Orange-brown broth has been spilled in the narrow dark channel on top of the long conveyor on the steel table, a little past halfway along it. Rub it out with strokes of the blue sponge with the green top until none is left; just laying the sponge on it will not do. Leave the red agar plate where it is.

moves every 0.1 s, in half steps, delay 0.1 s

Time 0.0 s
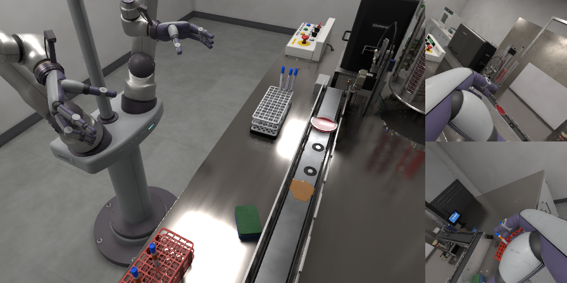C541 R438602395593537491483520403106t516488636i528615637m505616638r482616634 L487606496559526423419510442105t517512636i528385637m505384638r482384634

hold
R509504496507502498500
R521512491514504495500
R538522487527506492500
R556532483538508489500
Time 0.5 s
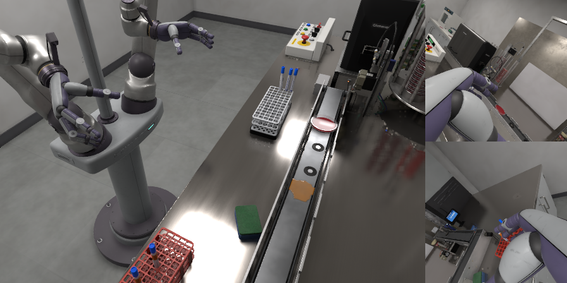C541 R441603394593535492482528406106t516488636i528615637m506616638r482616634 L487606496559526423419510442105t517512636i528385637m506384638r482384634

R575542480543510486500
R585550480543510486500
R590554479529502493500
R589556475508490502500
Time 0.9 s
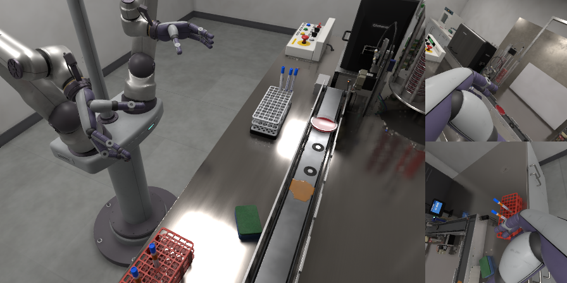C541 R458613390596529496480557420106t516488636i528615637m506616638r482616634 L487606496559526423419510442105t517512636i528385637m506384638r482384634

R581550475485478509500
R565540477465470516500
R548528481454466517500
R539520485452464519500
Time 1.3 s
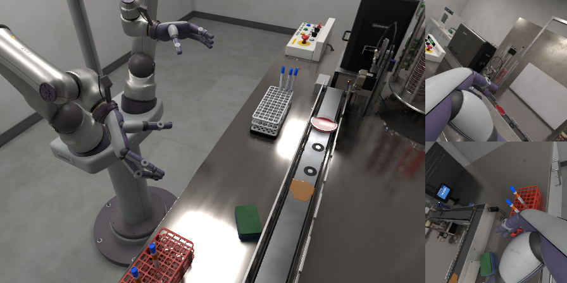C541 R475623386593537508491542410106t516488636i528615637m506616638r482616634 L487606496559526423419510442105t517512636i528385637m506384638r482384634

R534516488450464518500
R529514491451464516500
R526512494452464517500
R524510496452466517500
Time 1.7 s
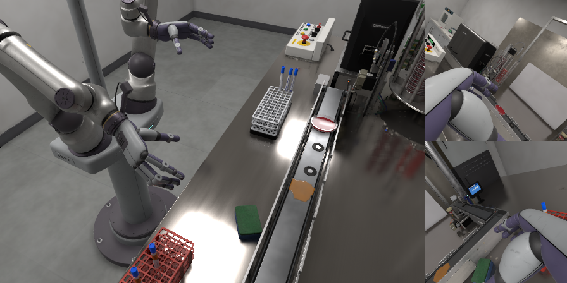C541 R482628384583553515514506401106t516488636i528615637m506616638r482616634 L487606496559526423419510442105t517512636i528385637m505384638r482384634

R524510496451464516500
R521510497452464517500
R521508499453466515500
R520508501453466515500
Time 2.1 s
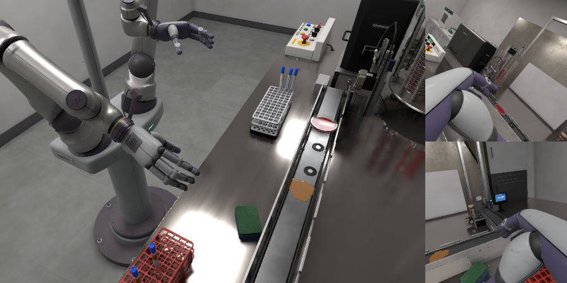C541 R487631383572568514541474412106t516488636i528615637m505616638r482616634 L487606496559526423419510442105t517512636i528385637m506384638r482384634

R518508500451466515500
R518510502451464515500
R517510504451464515500
R517508504453466513500
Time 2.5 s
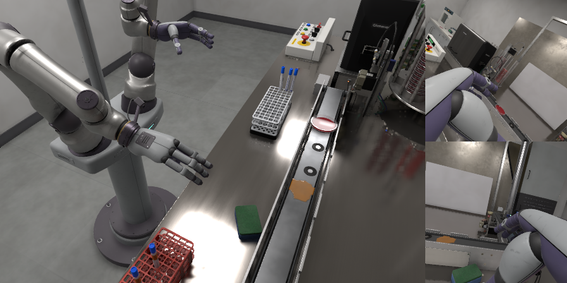C541 R490633383561579503565452441106t516488636i528615637m506616638r482616634 L487606496559526423419510442105t517512636i528385637m505384638r482384634

R517510504453464513500
R516510504453464513500
R515510506451464513500
R515512506451464513500
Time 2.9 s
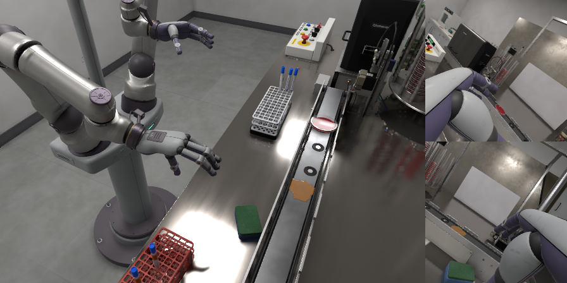C541 R494635384554583489581445480106t516488636i528615637m505616638r482616634 L487606496559526423419510442105t517512636i528385637m506384638r482384634

R516512504452464511500
R514512501454464511500
R514512501454462511500
R514514501454462511500
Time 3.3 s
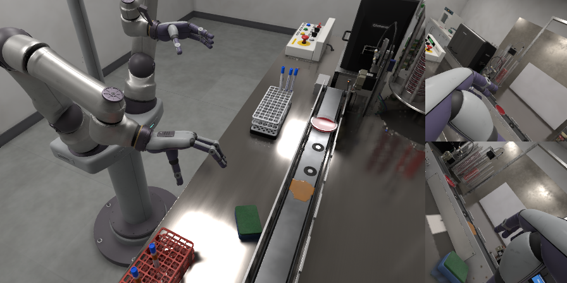C541 R497638384553581473585453523106t516488636i528615637m506616638r482616634 L487606496559526423419510442105t517512636i528385637m505384638r482384634

R515516500452462511500
R515514500452462511500
R515514498454460511500
R514516495456460512500
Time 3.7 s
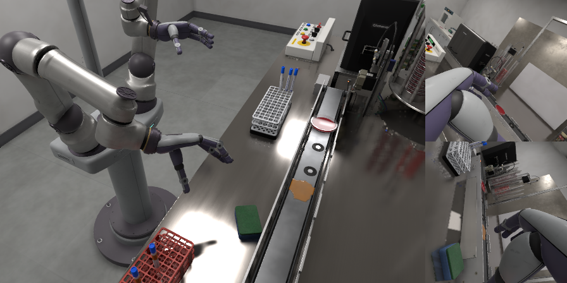C541 R500640384556573461577472557106t516488636i528615637m505616638r482616634 L487606496559526423419510442105t517512636i528385637m505384638r482384634

R516518494456460512500
R516518496458460512500
R518520494458458512500
R518522492458456512500
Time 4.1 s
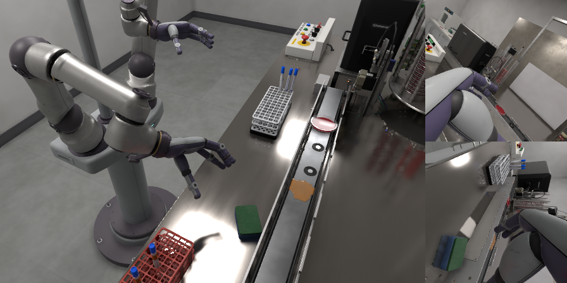C541 R504644382564563456553506585106t516488636i528615637m505616638r482616634 L487606496559526423419510442105t517512636i528385637m506384638r482384634

R521524489460456513500
R523528489462456513500
R534540486469456517500
R550552482483458518500
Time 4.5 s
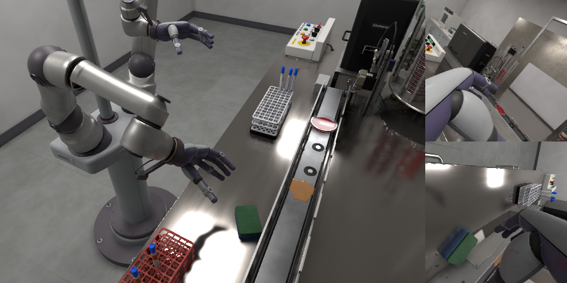C541 R510649380573557461520537591106t516488636i528615637m505616638r482616634 L487606496559526423419510442105t517512636i528385637m505384638r482384634

R556560481507476514500
R556562483535500509500
R547554487549516504500
R536544488547520501500
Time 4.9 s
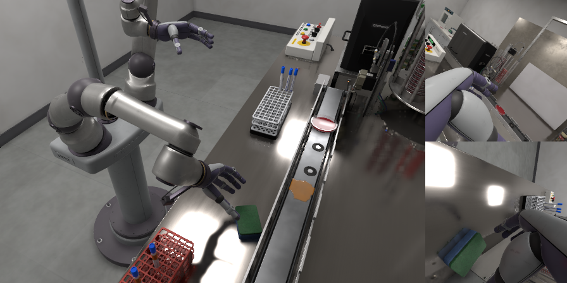C541 R521663378571567478505526596106t516488636i528615637m505616638r482616634 L487606496559526423419510442105t517512636i528385637m506384638r482384634

R525530490537516499500
R519522490527512499500
R510510494517506498500
R505504497
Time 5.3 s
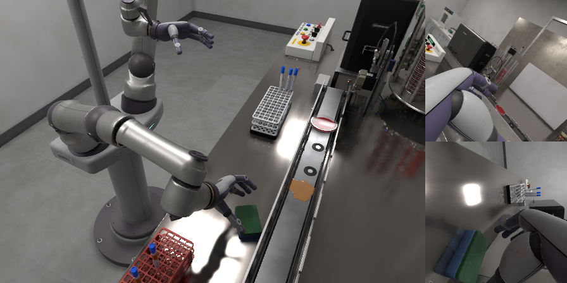C541 R526669376568572488515501599106t516488636i528615637m505616638r482616634 L487606496559526423419510442105t517512636i528385637m506384638r482384634

hold
hold
R500502500
R503514503t500502501i500499501m500499500r500498500
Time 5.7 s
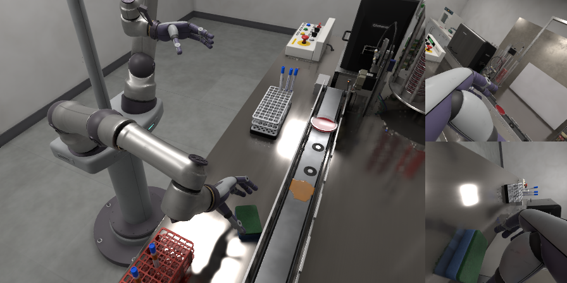C541 R527669376569572490515500599106t516488636i528615637m506616638r482616634 L487606496559526423419510442105t517512636i528385637m505384638r482384634

R507530506t500507502i500496501m500498500
R511540505t500502500i500499500m500499500
R514542501t500499500m500499500
R515536498i500501500
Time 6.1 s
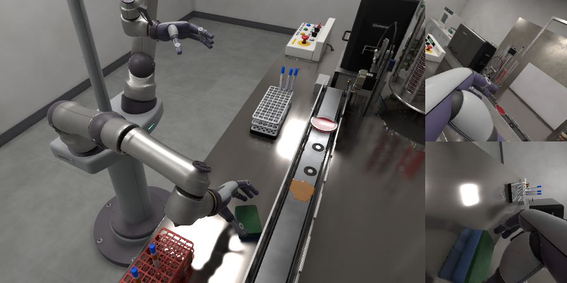C541 R528675377569572490515500599104t517492637i528612638m505614638r483614634 L487606496559526423419510442105t517512636i528385637m506384638r482384634

R511528499
R506516500
R502506499
hold
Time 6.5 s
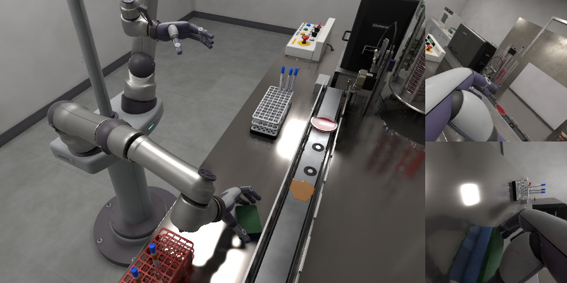C541 R531681377569572489515500599106t516489636i528613638m506614638r483614634 L487606496559526423419510442105t517512636i528385637m506384638r482384634

hold
Rt500505501i500498500m500497500r500497500
Rt500511501i499493500m500492500r501492500
Rt500513500i499489500m500488500r501488500
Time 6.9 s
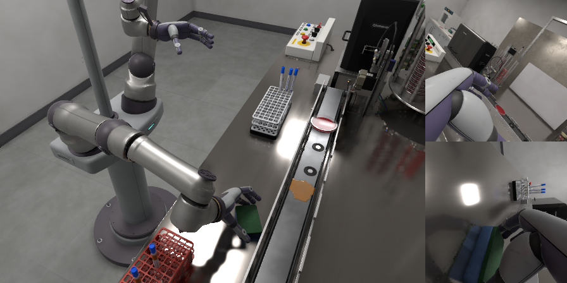C541 R531681377569572489515500599103t517493637i528611638m506612638r483612634 L487606496559526423419510442105t517512636i528385637m505384638r482384634

Rt500510500i499489500m500488500r501488500
Rt500502500i500497500m500499500r500495500
Rt500507501i500495501m500497500r500496500
Rt500514501i499492501m500496500r500497500
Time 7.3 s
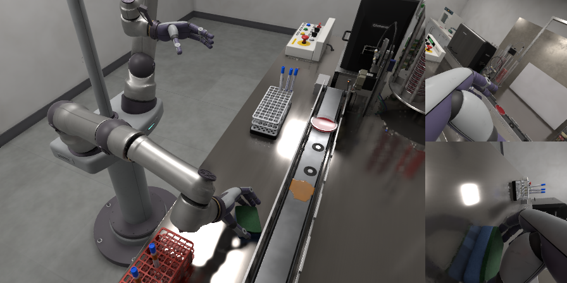C541 R531681377569572489515500599087t517500637i527603638m506604638r484600634 L487606496559526423419510442105t517512636i528385637m506384638r482384634

Rt501518500i499490501m500493500
R500498500
R500484500t501512500i499492500m500496500r500498500
R500466502t501511499i499491499m500495499r500496500
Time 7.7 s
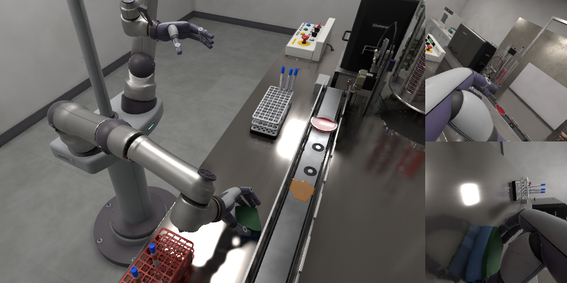C541 R531680377569572489515500599072t516511637i527598639m505599638r484597634 L487606496559526423419510442105t517512636i528385637m505384638r482384634

R499442504499502498500t501510499i499491499m500495499r500496500
R497424505m500495500r500495500
R496408507499502498500t500506499i499493500m500495500r501494500
R500398508499504498500t500503500
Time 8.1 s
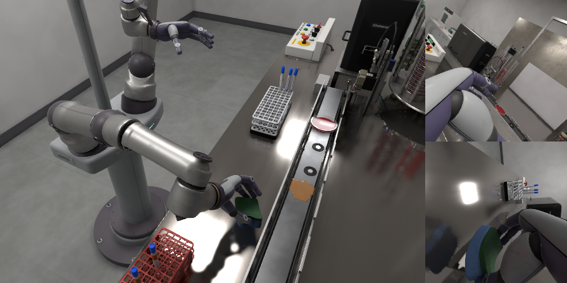C541 R530667378569571488516500599063t517515637i526594638m506594637r485592634 L487606496559526423419510442105t517512636i528385637m506384638r482384634

R507396512497508497500t500502500i500495500r500496500
R517400513497512497500t500502500m500498500
R538410514496520493500t500502500
R557430512496528491500t500502500i500497500m500499500
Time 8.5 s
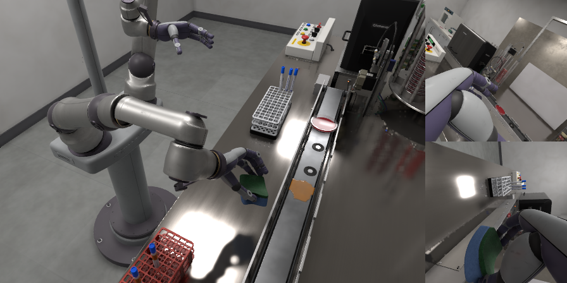C541 R532644380570569482524502597064t517512637i526593638m505592637r485587634 L487606496559526423419510442105t517512636i528385637m505384638r482384634

R570456509496532491500t500502500
R580486503496534491500
R581518498497536489500i500497500
R580538495497536489500
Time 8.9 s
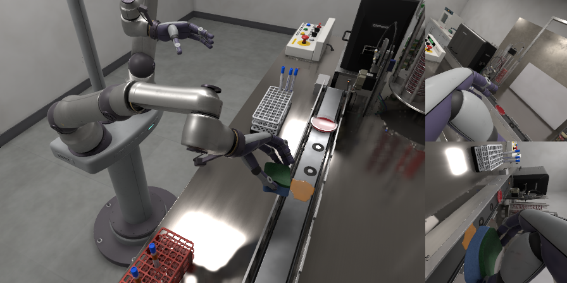C541 R548636381568564464547501588067t516510637i526594638m506592637r485587634 L487606496559526423419510442105t517512636i528385637m506384638r482384634

R563554495496530491500t500503500
R549562496496524493500
R528554495495516497500
R515542500496508499500
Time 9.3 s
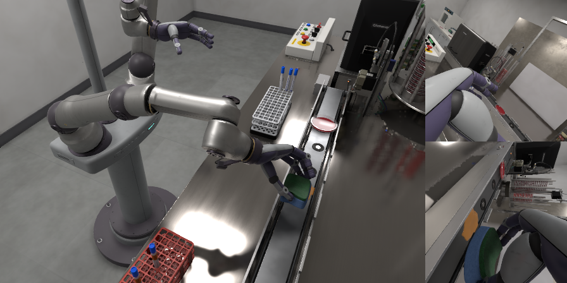C541 R559645380563560450563499578068t516509637i526594638m505592638r485587634 L487606496559526423419510442105t517512636i528385637m506384638r482384634

R504522499498504500500
R502510500
hold
hold
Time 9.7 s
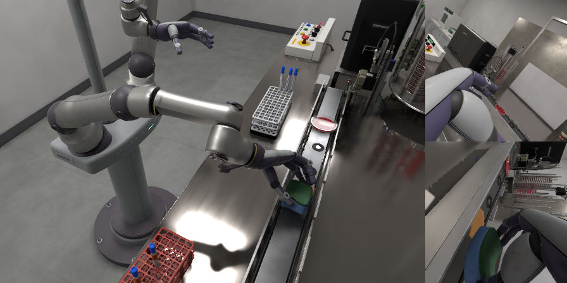C541 R561651380561559447566500575068t516509637i526594638m506592638r485587634 L487606496559526423419510442105t517512636i528385637m506384638r482384634

R506502508500496500500i500497500
R513506516500492500500
R515514516500488500500
R509520513500486500500
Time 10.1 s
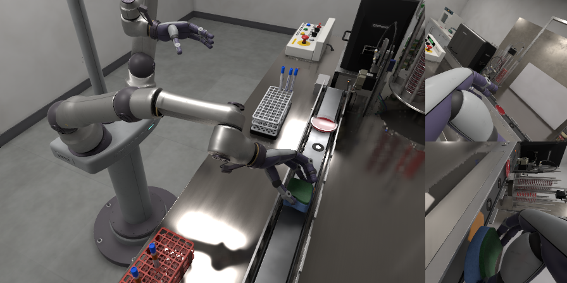C541 R563652382563559449563500578068t516509637i526594638m506592638r485587634 L487606496559526423419510442105t517512636i528385637m505384638r482384634

R506526508500488500500
R505528505500492500500
R501530502502496500500
R500524502
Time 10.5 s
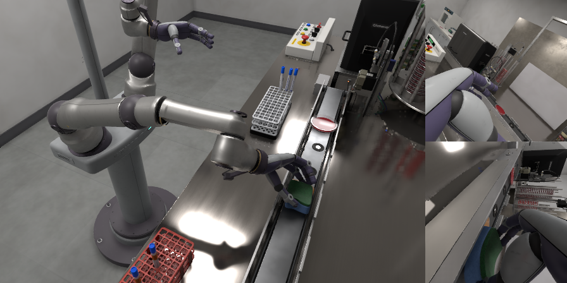C541 R564658384567559454557500582069t516508637i526594638m505592638r485587634 L487606496559526423419510442105t517512636i528385637m505384638r482384634

R501516513
R503508530m500499500
R515502549
R526502560
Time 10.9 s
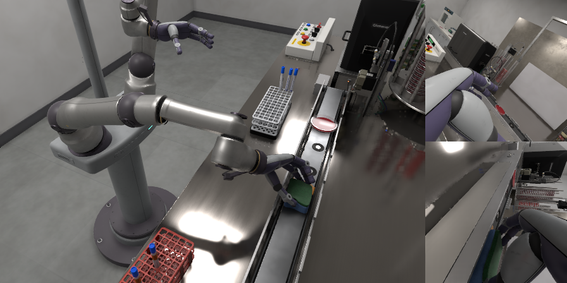C541 R565660388567559454557500582071t515507637i526594638m506593638r485587634 L487606496559526423419510442105t517512636i528385637m505384638r482384634

R535502566
R533502564
R531500549
R526500527
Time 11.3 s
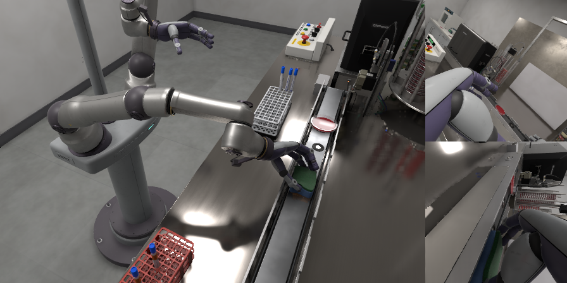C541 R571660402567559455556500583071t515506637i526594638m505593638r485587634 L487606496559526423419510442105t517512636i528385637m506384638r482384634

R516502500
R502500476
R485500451
R474500438
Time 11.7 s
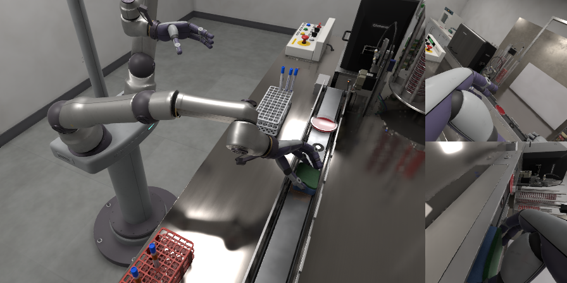C541 R573660400567559455556499583071t516507637i527595638m506594638r485587634 L487606496559526423419510442105t517512636i528385637m506384638r482384634

R468502432
R467502436
R468500449
R472500470
